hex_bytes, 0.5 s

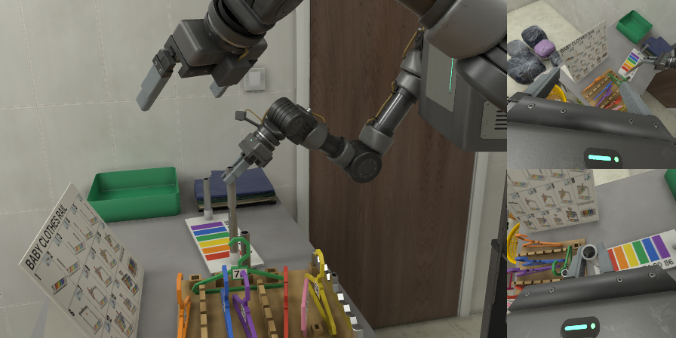R -74 376 1129, -71 68 -16, -22 0 98, 21. L -95 93 641, -54 64 54, 71 0 71, 110. Base. Camera 1472, -1 30 95, 100 3 0

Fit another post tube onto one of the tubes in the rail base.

6EF8018F88077F37FEFFF800800800800800800000800800800
